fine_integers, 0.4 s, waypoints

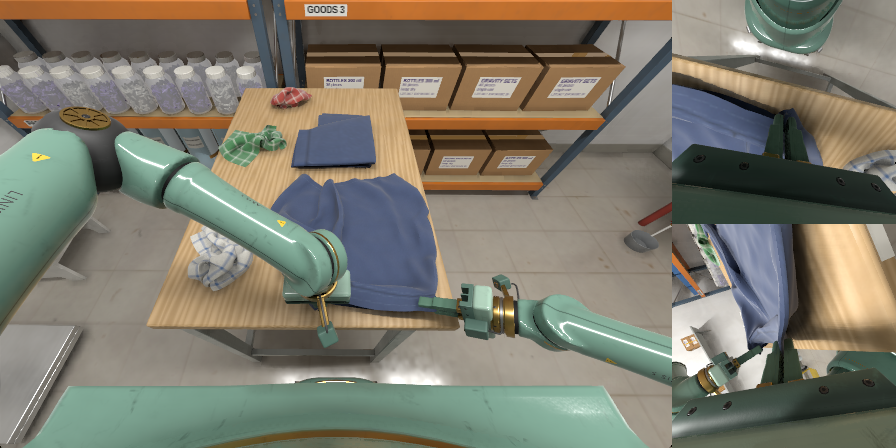R 293 -188 858, 30 82 -49, -26 -43 -87, 3. L 296 32 869, 6 1 -100, -1 100 1, 5. Base. Head 0 55. Camera 131 0 1383, 57 0 -82, 0 -100 0
29343,-18782,85799,-20386,4618,-1567,313,29557,3218,86879,-100,30839,113,487,0,0,0,-6,9604

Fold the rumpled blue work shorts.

29939,-19011,82411,-20468,4660,-1593,122,30632,797,83782,-87,31361,87,0,-8,0,0,-6,9602
